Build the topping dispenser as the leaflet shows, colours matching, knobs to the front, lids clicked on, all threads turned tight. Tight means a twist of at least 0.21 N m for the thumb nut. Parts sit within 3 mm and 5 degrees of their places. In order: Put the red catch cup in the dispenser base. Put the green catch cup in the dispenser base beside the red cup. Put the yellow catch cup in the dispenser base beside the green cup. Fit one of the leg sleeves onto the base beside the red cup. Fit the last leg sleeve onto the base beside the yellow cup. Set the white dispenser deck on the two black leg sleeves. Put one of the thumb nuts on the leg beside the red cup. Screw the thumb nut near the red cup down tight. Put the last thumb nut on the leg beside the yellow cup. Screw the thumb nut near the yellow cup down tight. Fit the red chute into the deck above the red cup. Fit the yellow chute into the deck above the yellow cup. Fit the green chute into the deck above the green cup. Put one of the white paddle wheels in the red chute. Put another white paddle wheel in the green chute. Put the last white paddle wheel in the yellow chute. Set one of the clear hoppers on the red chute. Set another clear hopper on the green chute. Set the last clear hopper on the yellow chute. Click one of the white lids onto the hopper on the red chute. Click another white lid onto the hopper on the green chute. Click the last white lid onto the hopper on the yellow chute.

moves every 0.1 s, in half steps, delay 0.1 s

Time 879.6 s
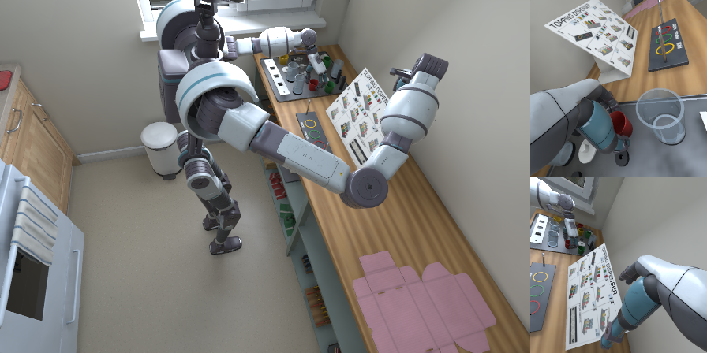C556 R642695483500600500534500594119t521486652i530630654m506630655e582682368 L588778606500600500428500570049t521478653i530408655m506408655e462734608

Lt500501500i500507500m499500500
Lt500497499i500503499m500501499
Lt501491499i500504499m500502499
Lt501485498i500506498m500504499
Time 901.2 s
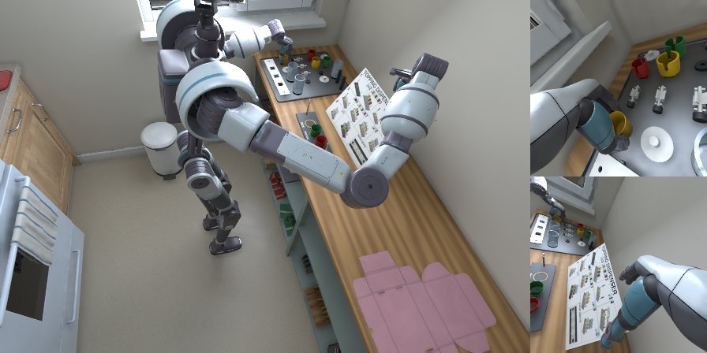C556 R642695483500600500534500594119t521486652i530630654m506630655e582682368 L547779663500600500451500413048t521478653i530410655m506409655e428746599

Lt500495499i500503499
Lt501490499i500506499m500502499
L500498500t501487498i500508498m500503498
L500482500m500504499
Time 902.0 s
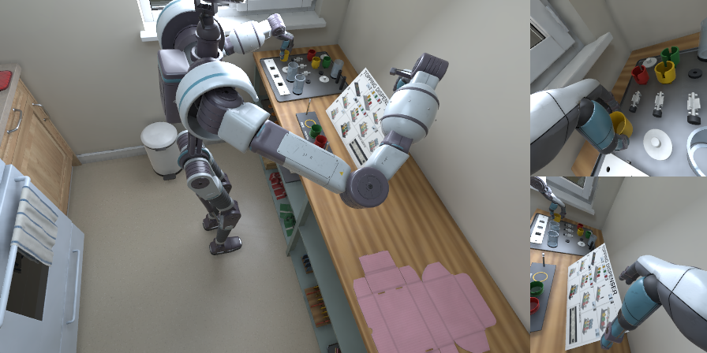C556 R643695483500600500534500594119t521486652i530630654m506630655e582682368 L548768661500600500446500416045t521476653i530411654m506411654e428744601

L515416434500524500500
L518428420500524500500e503480518
L522438412498524501500
L521448406498524501500
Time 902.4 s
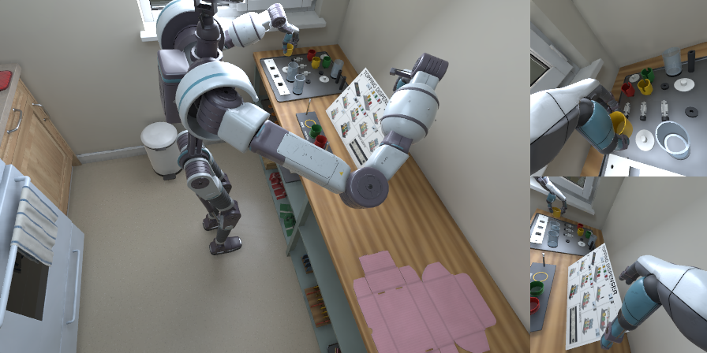C556 R642695483500600500534500594119t521486652i530630654m506630655e582682368 L551751646500600501432501426045t521476653i530411654m506411654e427739606

L524456401498524501500
L523460399498524501500
L525464398498524501500
L524466396498524501500
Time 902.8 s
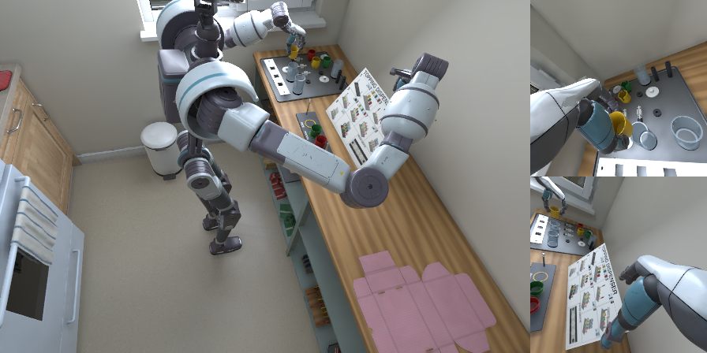C556 R642695483500600500534500594119t521486652i530630654m506630655e582682368 L556742626500600501420501439045t521476653i530411654m506411654e430738607

L524468396498524501500
L524468396496524501500
L526468396498524501500
L526470396498526501500
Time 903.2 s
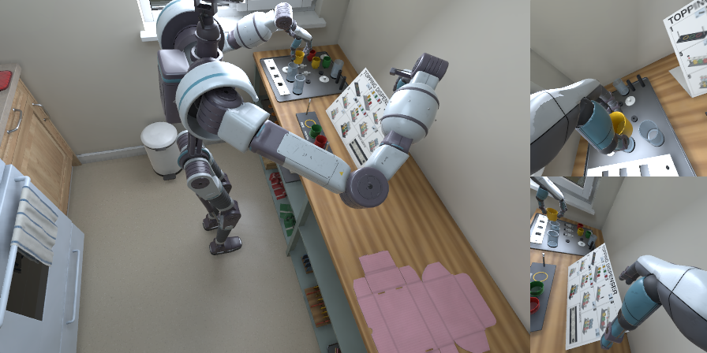C556 R642695483500600500534500594119t521486652i530630654m506630655e582682368 L561735604500600501411500454045t521476653i530411654m506411654e438738607

L524472396498526501500
L524474396497524499500
L525478394497524499500
L525486392498524501500
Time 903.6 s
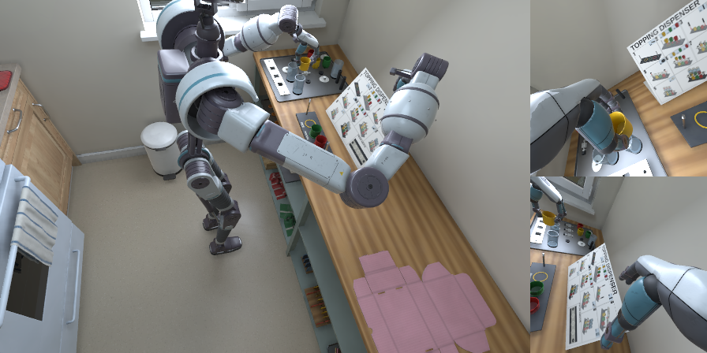C556 R642695483500600500534500594119t521486652i530630654m506630655e582681368 L566729582500600501404500471045t521476653i530411654m506411654e450739606

L525494394498524501500
L525504394498524501500
L524516396498524501500
L523532399498524501500
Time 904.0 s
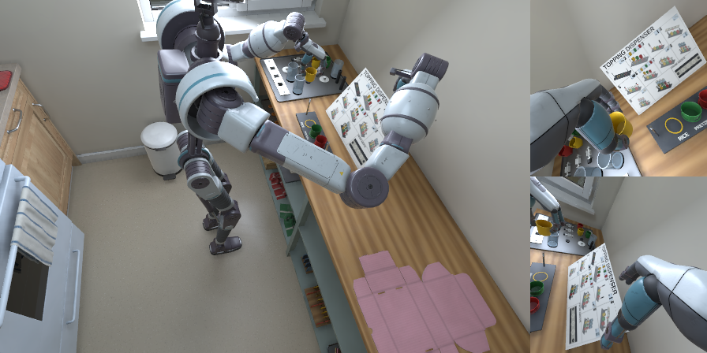C556 R643695483500600500534500594119t521486652i530630654m506630655e582681368 L571728559500600501401500489045t521476653i530411654m506411654e463742601

L521548406497524499500
L518566418497524499500
L514580432499524498500
L511594446500524500500
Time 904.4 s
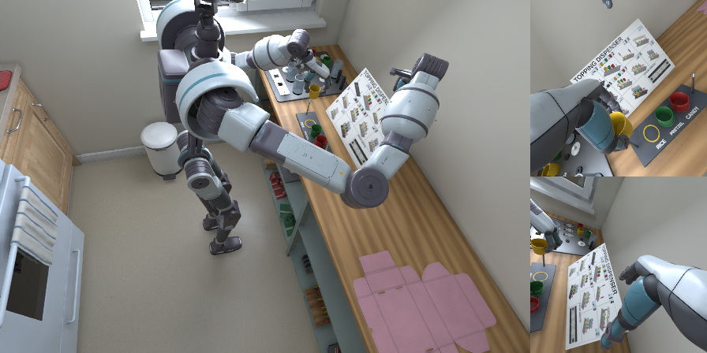C556 R643695483500600500534500594119t521486652i530630654m506630655e582682368 L575740540500600501400499506045t521476653i530411654m506411654e469747593

L508602460498524501500
L504606477497524499500
L501604487499522498500
L500586496499516498500
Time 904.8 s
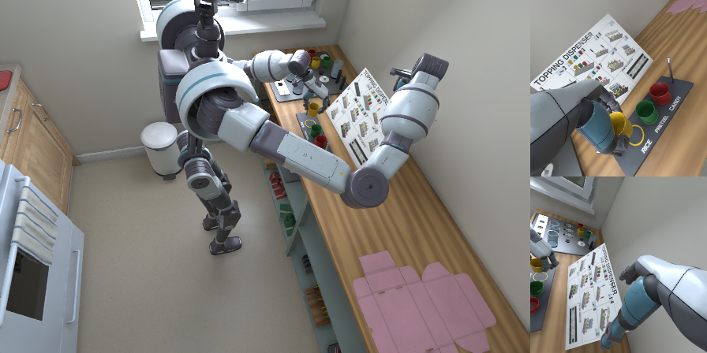C556 R643695483500600500534500594119t521486652i530630654m506630655e582682368 L577761532499600501403499524045t521476653i530411654m506411654e462752589

L499560498497510499500
L501530502
hold
hold
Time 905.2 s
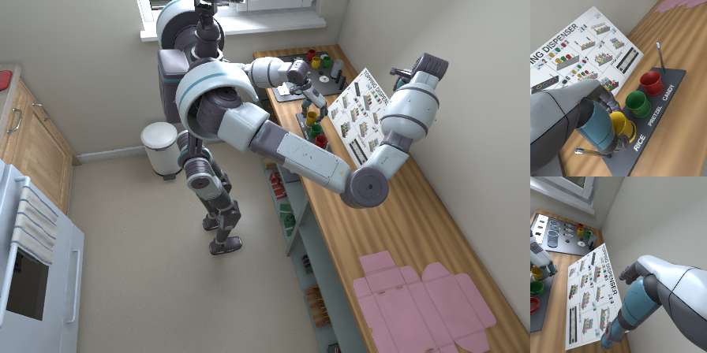C556 R642695483500600500534500594119t521486652i530630654m506630655e582681368 L577772531500600500405500530045t521476653i530411654m506411654e456754588

L498500501
hold
hold
L503508501503500501500
L505516502
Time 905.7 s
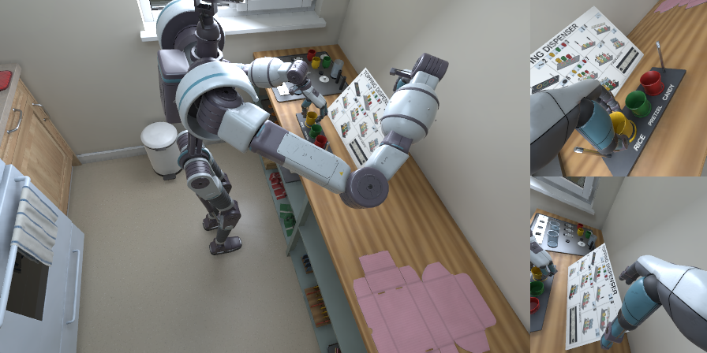C556 R642695483500600500534500594119t521486652i530630654m506630655e582682368 L577772531500600500405500530045t521476653i530411654m506411654e456754588

L504518500
L502514499
L500512500
L500512500
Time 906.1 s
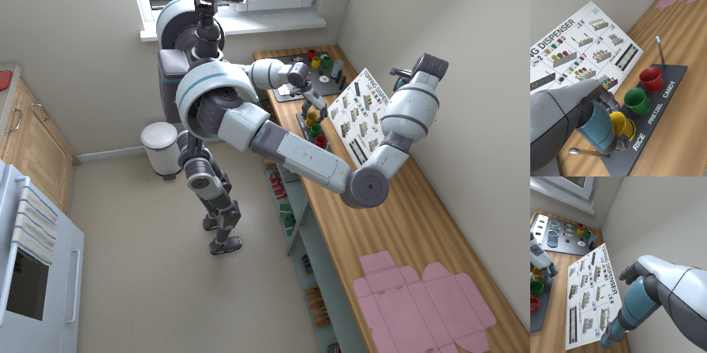C556 R643695483500600500534500594119t521486652i530630654m506630655e582682368 L578775532499600501405499530045t521476653i530411654m506411654e456754588

hold
hold
hold
hold
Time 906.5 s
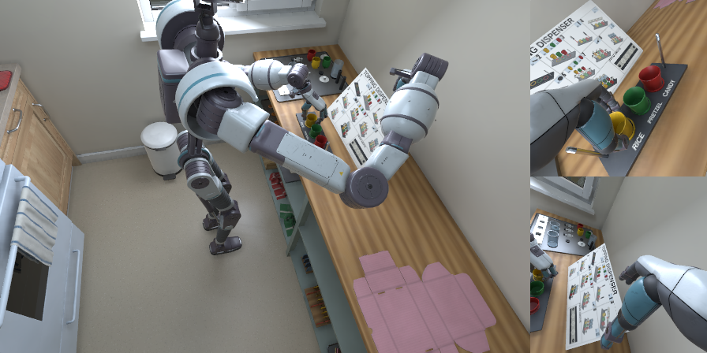C556 R642695483500600500534500594119t521486652i530630654m506630655e582682368 L578776532500600501405499530045t521476653i530412654m506411654e455755588

Lt501491499i499506499m500503499
Lt500497500i500502500m500501500
Lt500501500i500499500m500499500
hold
Lt500501500i500499500m500499500
Li500499500m500499500
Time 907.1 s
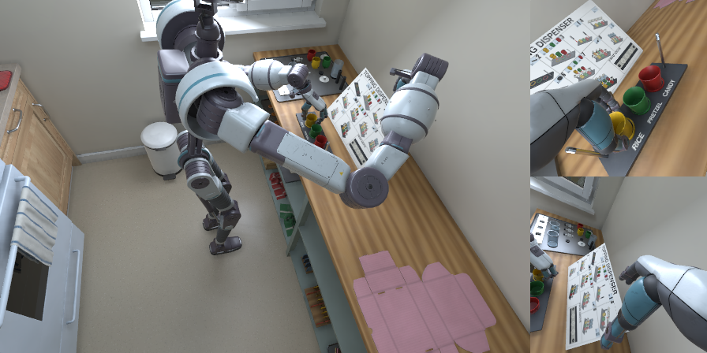C556 R642695483500600500534500594119t521486652i530630654m506630655e582682368 L578776532499600501405499530048t521478653i530410655m506410654e455755588

Lt500503500i500497500m500497500
Lt500506500i500492500m500492500
Lt500507500i500491500m500491500
Lt500504500
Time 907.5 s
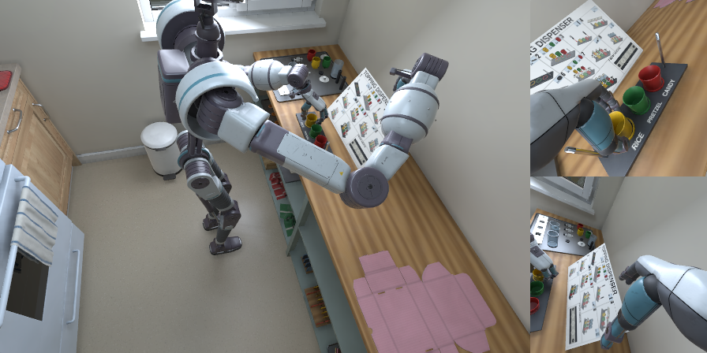C556 R642695483500600500534500594119t521486652i530630654m506630655e582682368 L578776532499600501405499530057t521482653i530405655m505404654e455755588

Lt500501500
hold
L500498500
L500482500
L500462500
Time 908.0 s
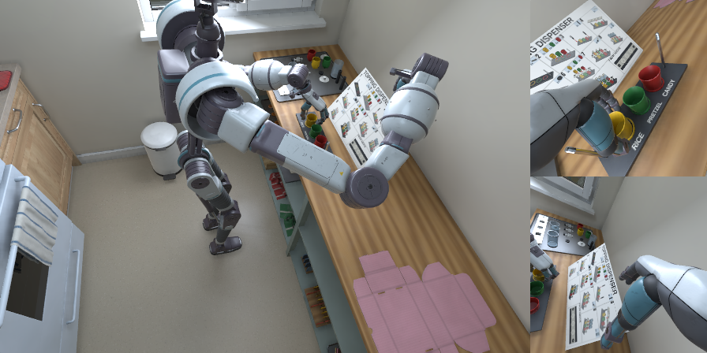C556 R642695483500600500534500594119t521486652i530630654m506630655e582682368 L578776532499600501405499530064t521485653i530400655m505400654e455755588

L503438501
L504420505501502502500t500497500i500502500m500502500
L511406517t500494500i500505500m500505500
L521400533498504501500t500491500i500508500m500509500
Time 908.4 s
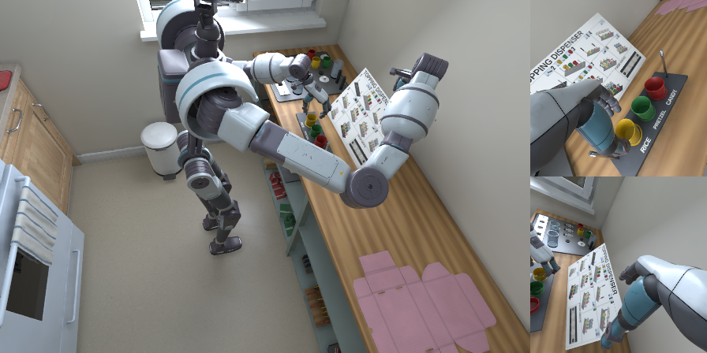C556 R642695483500600500534500594119t521486652i530630654m506630655e582682368 L578762532499600501405499531062t521483653i530401655m505401654e460752590

L534408549498504501500t500489500i500510500m500510500e552464525
L545422566t500489500i500511500m500511500
L554440578500502500500t500499500i500501500m500501500
L559454586500504500500t500496499i500503499m500502499
